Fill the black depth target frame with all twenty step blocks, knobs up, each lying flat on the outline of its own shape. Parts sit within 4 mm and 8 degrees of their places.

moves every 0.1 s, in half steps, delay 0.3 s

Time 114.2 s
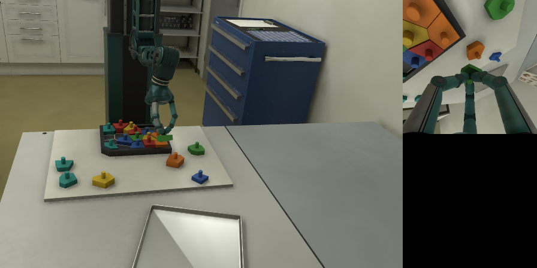C527 R481641524521581446568448448007t500489651i510506652m489506651e451595603

R491500550518428542500
R492498552527430540500
R490498559534432536500
R490502567536434532500
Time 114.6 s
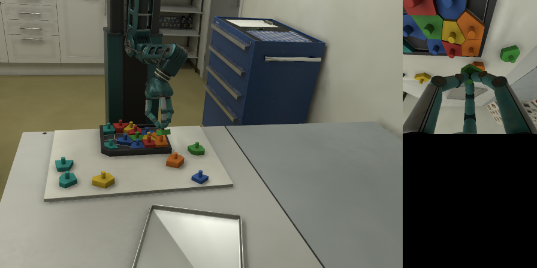C527 R479641535517590459597478494007t500489651i510506652m489506651e446594609

R490508570530440525500t500510495i486492492m514492492
R488518566522452516500t500509495i488493493m512493493
R491530545515472508500t500508496m511493494
R497536521510488505500i488493493
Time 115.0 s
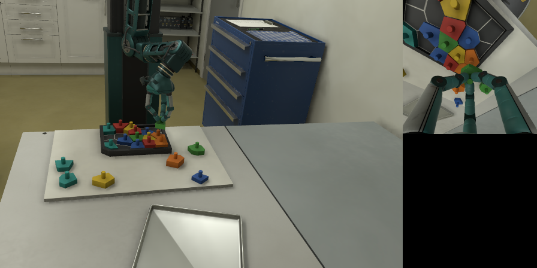C527 R477641550506599489591500541007t500489651i510506652m489506651e443594609

R500530506
R502518499503500500500
R500508500
hold
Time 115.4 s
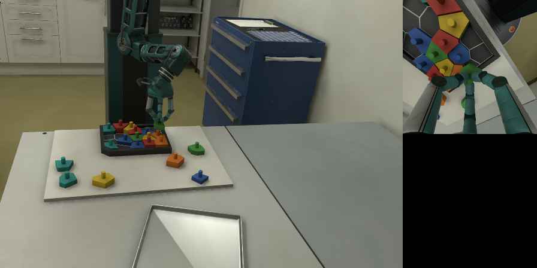C527 R475648558500600499582501558008t500488652i510506652m489506651e439593611

hold
R500502500502504499500
R499508498504506499500
R499510498
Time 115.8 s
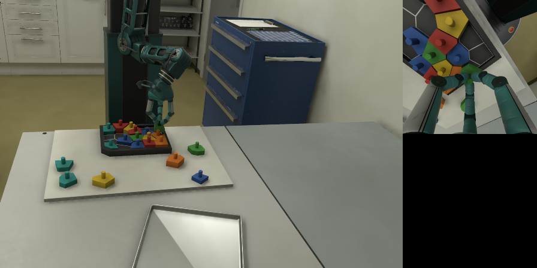C527 R475649558500600500582500557008t500488652i510506652m489506651e439593611

R500512500
R500512500
R500512500
R500514500
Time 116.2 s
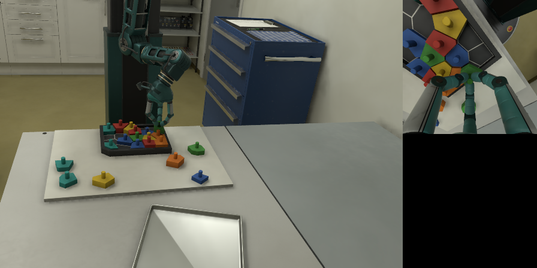C527 R475651558501600502583498555008t500488652i510506652m489506651e440593611

R500514500
R502514499
R502512499t500507497i491495495m508495495
R500508500t500502499i497498499m503498499
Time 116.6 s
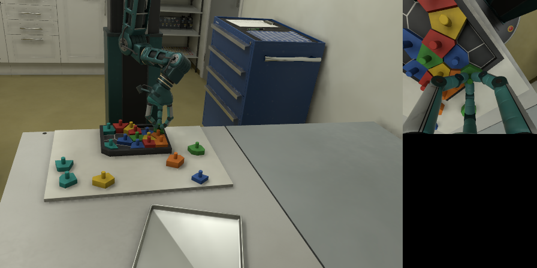C527 R475654558501600502583498555008t500488652i510506652m489506651e440593611

R500506500t500499500i501500500m499500500
Rt500499500i501501500m499501500
Rt500498500i501501500m498501500
Rt500498500i502501500m498501500
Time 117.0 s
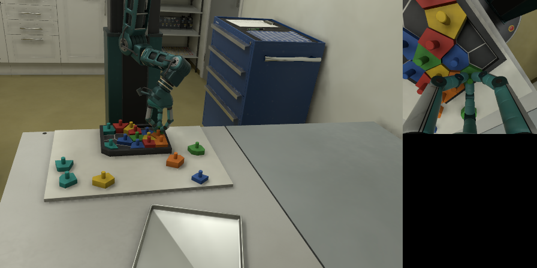C527 R475656558501600502583498555009t500488652i511506652m489507652e440593610

Rt500498500
R500498500
R500490500497500500500t500498500i502501500
R500480497t500497500i503502500m498501500
R506466489498494501500t500497500m497501500
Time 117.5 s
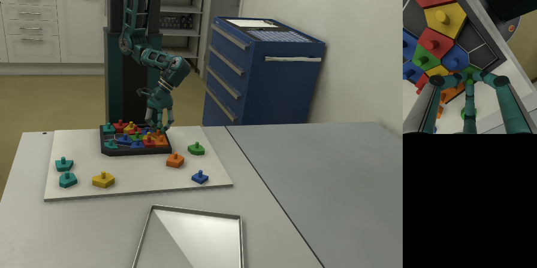C527 R475657558501600502583498555015t500485652i513508652m486508652e440593610

R516456476501486502500
R530468452501472502500
R544488429501458502500
R556498412500448500500
